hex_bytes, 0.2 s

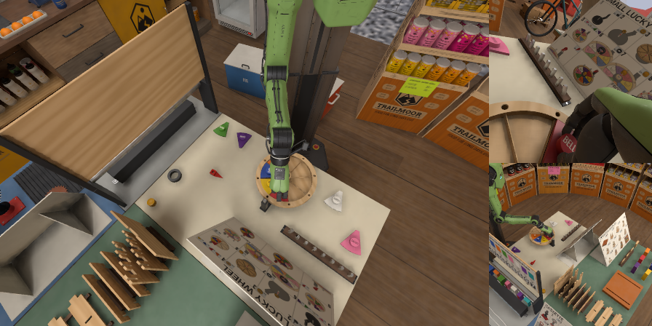R 89 785 286, 2 100 -1, -11 -1 -99, 22, tips 15 28 124, 24 65 125, 6 65 125, -10 42 56. Base. Camera 849, -6 89 46, 100 6 0

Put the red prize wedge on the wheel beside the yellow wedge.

7FD7FF839800800800ECC800800800800800800800800800800800800800800800
